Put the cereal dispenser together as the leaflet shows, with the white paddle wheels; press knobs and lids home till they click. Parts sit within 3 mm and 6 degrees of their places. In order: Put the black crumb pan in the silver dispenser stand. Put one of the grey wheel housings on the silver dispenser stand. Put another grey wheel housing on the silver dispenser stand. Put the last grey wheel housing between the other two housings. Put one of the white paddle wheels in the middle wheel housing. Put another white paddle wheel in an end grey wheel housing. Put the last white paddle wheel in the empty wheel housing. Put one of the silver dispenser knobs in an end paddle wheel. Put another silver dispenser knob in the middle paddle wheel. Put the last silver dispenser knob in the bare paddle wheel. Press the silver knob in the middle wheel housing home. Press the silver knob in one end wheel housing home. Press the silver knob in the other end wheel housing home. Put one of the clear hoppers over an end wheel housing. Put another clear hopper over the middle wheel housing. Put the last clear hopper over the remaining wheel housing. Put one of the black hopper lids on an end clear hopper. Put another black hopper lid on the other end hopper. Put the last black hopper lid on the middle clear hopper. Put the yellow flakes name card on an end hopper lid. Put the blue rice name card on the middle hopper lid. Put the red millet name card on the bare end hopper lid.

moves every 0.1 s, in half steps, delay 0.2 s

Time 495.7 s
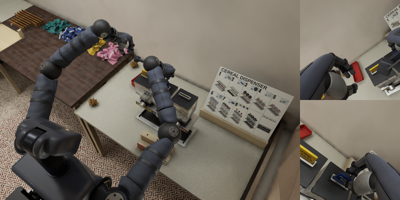C551 R508724462505600496560500580000t515539624i524554625m506554625r490543556l478542551e509706371 L463687477501600500439501421020t515471624i524436625m506435625r490459566l479461560e379679444

R500510500
hold
hold
hold
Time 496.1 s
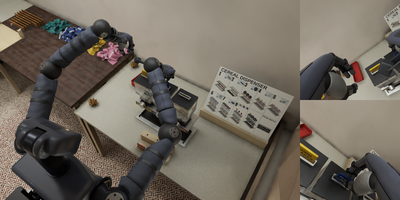C551 R508726462505600496560500580000t515539624i524554625m506554625r490543556l478542551e509707371 L463687477501600500439501421020t515471624i524436625m506435625r490459566l479461560e379679444

R500502500t501511496i498493497m500494497
Rt500504499i499498499m500498499
Rt500499500i500501500m500501500
R500498500t500498500i500502500m500502500
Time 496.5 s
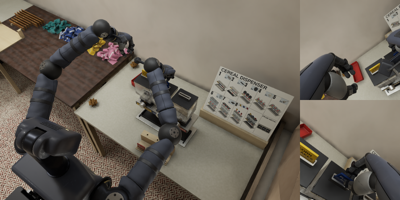C551 R508726462505600496560500580001t515538624i524554625m506554625r490543556l478542551e509707371 L463687476501600500439501421020t515471624i524436625m506435625r490459566l479461560e379679444

Rt500497500i500503500m500503500
Rt500496500i500504500m500504500
Rt500493500i500507500m500507500r500499504l501498503
Ri500506500m500506500l500499503
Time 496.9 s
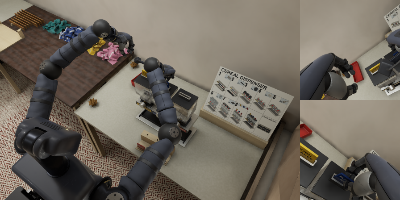C551 R508725462505600496560500580008t515535624i524558625m506558625r490543556l478542551e509707371 L463687477501600500439501421020t515471624i524436625m506435625r490459566l479461560e379679444

Rm500505500r500498507l501498505
Rr500499504l500499503
Ri500501500r500500502
R499500498r500500502l500500502
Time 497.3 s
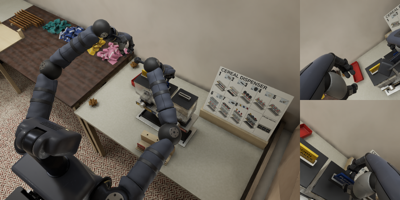C551 R508725462505600496560500580019t515530624i524564625m506564625r490540562l478540556e509707371 L463687477501600500439501421020t515471624i524436625m506435625r490459566l479461560e379679444

hold
Rr500500502
Rr500500502l500500502
hold
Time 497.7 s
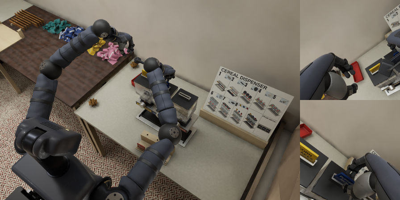C551 R508725462505600496560500580020t515529624i524564625m506565625r490541564l478540558e509707371 L463687477501600500439501421020t515471624i524436625m506435625r490459566l479461560e379679444

Rt500499500i500501500m500501500l501500501
R500486500t500497500i500503500m500503500r500500501
R500466500
R496448497
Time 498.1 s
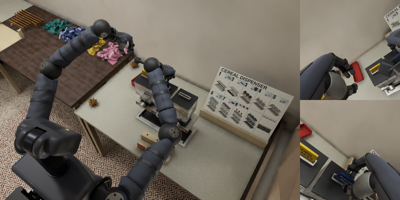C551 R508723462505600496560500580024t515528624i524566625m506566625r490540566l479540559e509706371 L463687477501600500439501421020t515471624i524436625m506435625r490459566l479461560e379679444

R495440494
R485454483e502474495
R474480468502500499500e520494486
R463512451502498499500e535522476
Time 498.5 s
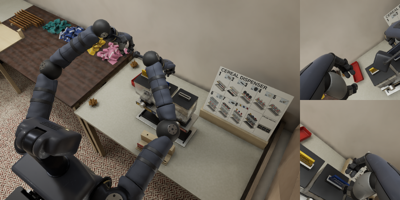C551 R506713459505600497560500580026t515526624i524567625m506567625r490540566l479540559e507700371 L463687477501600500439501421020t515471624i524436625m506435625r490459566l479461560e379679444

R454540440e548524461
R450562437501498502500e552518455
R450576437e541528465
R453586443499498503500e532546469
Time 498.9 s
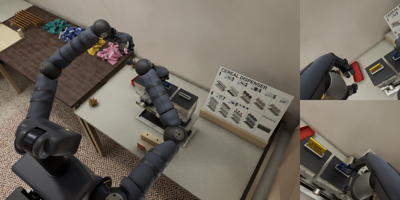C551 R496722447506600499559498581026t515526624i524567625m506567625r490540566l479540559e517704364 L463687476501600500439501421020t515471624i524436625m506435625r490459566l479461560e379679444

R455590448500496504500
R460594455
R464594457
R467598458501498502500
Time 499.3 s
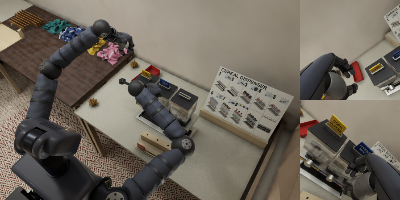C551 R488739437504600499557498582026t515526624i524567625m506567625r490540566l479540559e522715358 L463687477501600500439501421020t515471624i524436625m506435625r490459566l479461560e379679444

R466598461
R467600463499498503500e503554479
R467600465499498503500e502552477
R470600466501498502500e498554477
